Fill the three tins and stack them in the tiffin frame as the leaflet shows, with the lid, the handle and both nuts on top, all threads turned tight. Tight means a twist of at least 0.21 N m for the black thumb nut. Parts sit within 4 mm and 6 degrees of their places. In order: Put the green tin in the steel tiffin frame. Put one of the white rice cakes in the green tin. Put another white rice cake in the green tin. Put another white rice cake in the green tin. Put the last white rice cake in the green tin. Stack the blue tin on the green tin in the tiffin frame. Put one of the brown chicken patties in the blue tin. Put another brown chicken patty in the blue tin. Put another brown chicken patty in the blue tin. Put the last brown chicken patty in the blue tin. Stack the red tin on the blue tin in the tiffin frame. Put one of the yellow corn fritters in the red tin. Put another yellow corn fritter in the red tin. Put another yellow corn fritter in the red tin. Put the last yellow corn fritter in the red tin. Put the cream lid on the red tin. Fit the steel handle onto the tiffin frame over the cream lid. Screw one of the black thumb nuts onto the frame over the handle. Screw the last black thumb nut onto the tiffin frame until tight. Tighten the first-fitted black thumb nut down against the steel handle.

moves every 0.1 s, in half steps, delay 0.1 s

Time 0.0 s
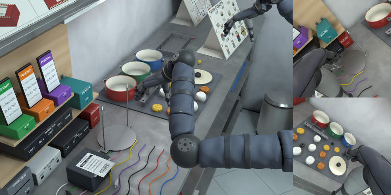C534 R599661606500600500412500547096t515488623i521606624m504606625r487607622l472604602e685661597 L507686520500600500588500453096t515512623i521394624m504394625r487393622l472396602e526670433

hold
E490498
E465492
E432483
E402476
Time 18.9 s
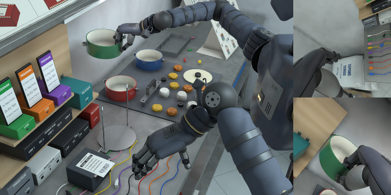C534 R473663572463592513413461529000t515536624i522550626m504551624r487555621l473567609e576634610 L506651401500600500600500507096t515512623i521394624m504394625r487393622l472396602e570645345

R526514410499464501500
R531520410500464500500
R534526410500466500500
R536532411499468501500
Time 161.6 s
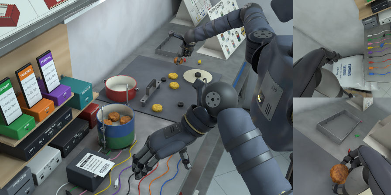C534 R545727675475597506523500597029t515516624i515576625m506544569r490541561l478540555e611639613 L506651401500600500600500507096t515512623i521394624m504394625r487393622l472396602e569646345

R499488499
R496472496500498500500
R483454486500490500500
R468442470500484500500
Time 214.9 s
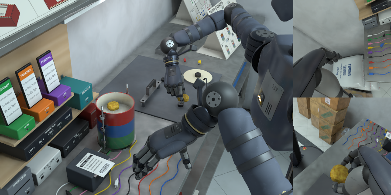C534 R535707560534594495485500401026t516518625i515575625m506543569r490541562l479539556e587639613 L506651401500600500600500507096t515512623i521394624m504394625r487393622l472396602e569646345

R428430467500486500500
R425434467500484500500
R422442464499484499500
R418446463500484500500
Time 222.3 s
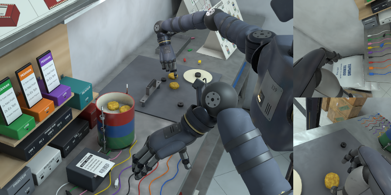C534 R536721631526597500503500400040t515509624i515585626m506543574r490541566l478539560e572644609 L506651401500600500600500507096t515512623i521394624m504394625r487393622l472396602e569646346

hold
R501508499
R501522499
R501542499
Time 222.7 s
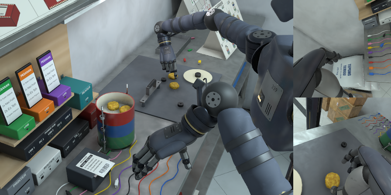C534 R536723631526597501503500400040t515509624i515585626m506543574r490541566l478539560e572645609 L506651400500600500600500507096t515512623i521394624m504394625r487393622l472396602e569646346

R503558497t500503500i500497500
R503562497t500505500m500500499r500500499l501500499
R501556499t500503500m500500501r500499500l501500500
R500540500t500504500i500497500m500500499r500500499l500500499
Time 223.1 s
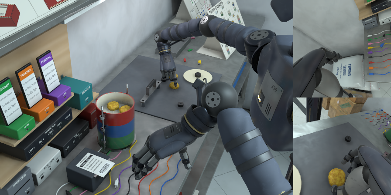C534 R536735630526597501503500400035t515512624i515582626m506543574r490541566l479539559e566653606 L506651401500600500600500507096t515512623i521394624m504394625r487393622l472396602e569646346

R500526500501500501500t500499500i500499500m500500501r499500500l500500501
R501512499t500499500
Ri500501500r500500501
R500500500
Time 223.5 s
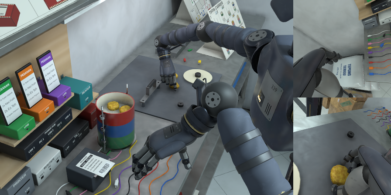C534 R536739630525597501503500400035t515512624i515581626m506543575r490540566l479539560e565655605 L506651401500600500600500507096t515512623i521394624m504394625r487393622l472396602e569646346

Rt500504500i500496500
R500500500t500505500i500495500
Rt500505500i500495500
Rt500504500i500494500
Rt500501500i500497500m500500499r500500499l500500499
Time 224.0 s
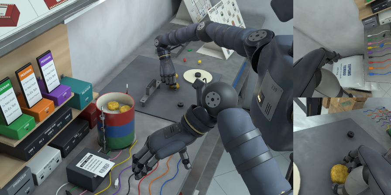C534 R536739630525597501503500400029t515515624i515576626m506543575r490540566l479539560e565655605 L506651401500600500600500507096t515512623i521394624m504394625r487393622l472396602e569646346

Rt500503500i500496500m500500497r500500498l500500498
Rt500505499i500496499r500500497l500500497
Rm500500497r500500497
Ri501495499m500500498l500500498
hold
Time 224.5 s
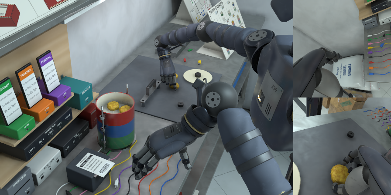C534 R536739630525597501503500400028t515516624i514576625m506543571r490540563l478539557e565655605 L506651401500600500600500507096t515512623i521394624m504394625r487393622l472396602e569646346

hold
R500492500
R500484500
R500476500
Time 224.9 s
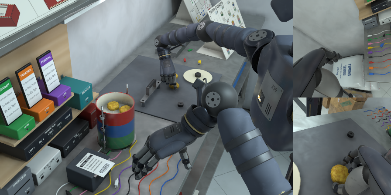C534 R536738630525597501503500400027t515517624i515575625m506543570r490540562l478539556e566654605 L506651401500600500600500507096t515512623i521394624m504394625r487393622l472396602e569646346

R500470500
R500466500
R500466500
R501472499
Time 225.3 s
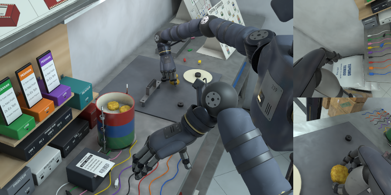C534 R536731630525597501503501400027t515517624i515575625m506543570r490540562l478539556e569649608 L506651401500600500600500507096t515512623i521394624m504394625r487393622l472396602e569646346

R501480499
R500488500
hold
hold
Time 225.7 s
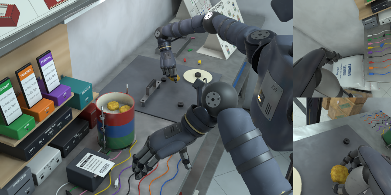C534 R536728630525597501503500400027t515517624i515574625m506543570r490540562l478539556e571647609 L506651401500600500600500507096t515512623i521394624m504394625r487393622l472396602e569646346

hold
R499486499
R496470496
R483446489500506500500
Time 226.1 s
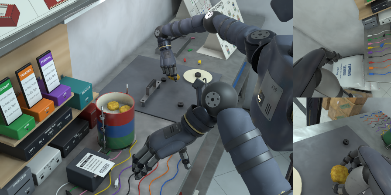C534 R536725630525597501503500400027t515517624i515574625m506543570r490540562l478539556e573646609 L506651401500600500600500507096t515512623i521394624m504394625r487393622l472396602e569646346

R468428482500510500500
R452422472500514500500
R439424464499520499500
R434426459499522499500
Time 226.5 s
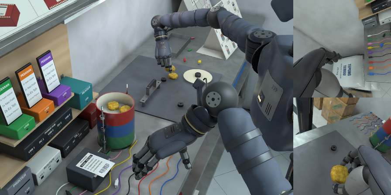C534 R526708624525597498492500400026t515517624i515574625m506543570r490540562l478539556e574642610 L507651401500600500600500507096t515512623i521394624m504394625r487393622l472396602e569646346

R434426456500522500500
R434428453500522500500
R435430449500524500500
R437434445500524500500t501504500i500497500m500500499r500501499
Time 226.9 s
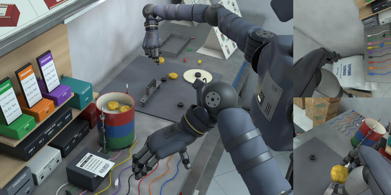C534 R511693614525597494475501403026t515517624i515574625m506543570r490540562l478539556e572639609 L506651401500600500600500507096t515512623i521394624m504394625r487393622l472396602e569646346

R437436442499526501500
R437440439499528501500
R438442435500528500500e484480493
R441448429500528500500
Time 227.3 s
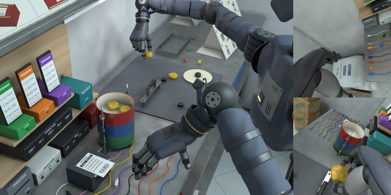C534 R497679600523597489456501410026t516518624i515574625m506543569r490541562l478539556e569635608 L506651401500600500600500507096t515512623i521394624m504394625r487393622l472396602e569646346

R444452423499530501500
R446460418499532501500
R448466414499534501500
R452474409500534500500
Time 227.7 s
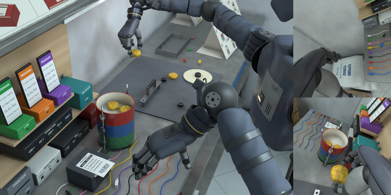C534 R485670582520597484436500423026t516518624i515574625m506543569r490541562l478539556e566633607 L506651401500600500600500507096t515512623i521394624m504394625r487393622l472396602e569646346

R458482404500534500500
R463492401499534501500e493490496
R469500398499534501500e492486494
R475508398499534501500e487490493
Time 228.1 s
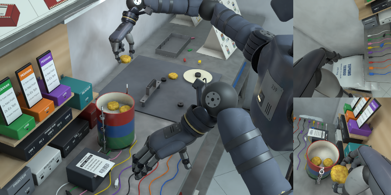C534 R476668560515597479419500442026t516518624i515574625m506543569r490541562l478539556e563631606 L506651401500600500600500507096t515512623i521394624m504394625r487393622l472396602e569646346

R479518397499534501500e482492490
R485526397500534500500e473488484
R490530400500532500500e466490480
R495532409499528501500e469486480
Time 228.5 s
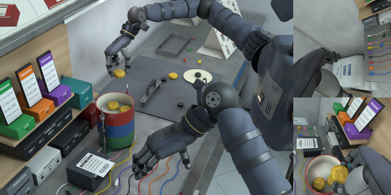C534 R472673538509597476407500464026t516518624i515574625m506543569r490541562l478539556e558628602 L506651401500600500600500507096t515512623i521394624m504394625r487393622l472396602e569646346

R499532425497522500500e466490477
R500524443499518499500e473494482
R502518459500514500500e480494486
R500510477
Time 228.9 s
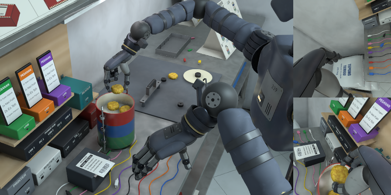C534 R472679524506597475403500477026t516518624i515574625m506543569r490541562l478539556e551626598 L506651400500600500600500507096t515512623i521394624m504394625r487393622l472396602e569646346

hold
hold
Rt499502500
R501502501
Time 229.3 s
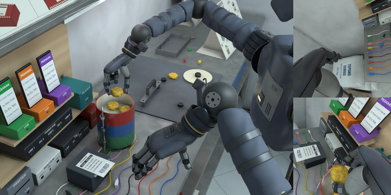C534 R472679524506597475403500477026t516518624i515574625m506543569r490541562l478539556e551626598 L506651401500600500600500507096t515512623i521394624m504394625r487393622l472396602e569646346

R501512501t499504500i500496500
R500526500
R500550500
R499574501
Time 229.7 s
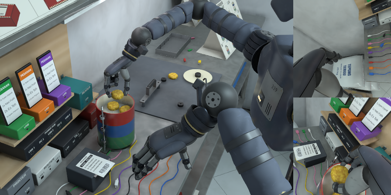C534 R472685524506597475403500477026t515518624i515574626m506543569r490541562l478539556e550628598 L506651400500600500600500507096t515512623i521394624m504394625r487393622l472396602e569646346

R499586501
R500586500e487524493
R500570500
R501550501
